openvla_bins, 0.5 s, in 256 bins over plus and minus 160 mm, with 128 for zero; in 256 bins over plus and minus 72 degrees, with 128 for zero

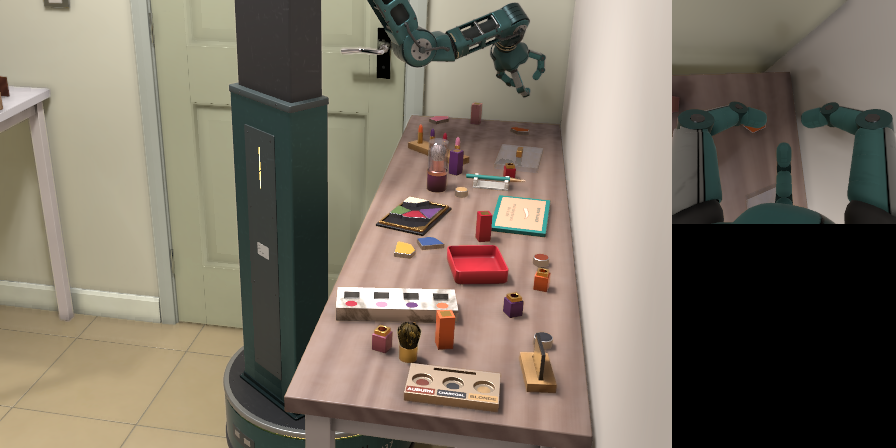R 518 -371 2247, 55 62 57, 65 11 -75, 44, tips 0 -30 136, 26 15 136, -26 15 136. Base. Camera 710, 0 -91 -41

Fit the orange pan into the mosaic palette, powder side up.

118 161 137 155 176 190 76 128 128 128 128 128 128 128 128 128 128 128 128
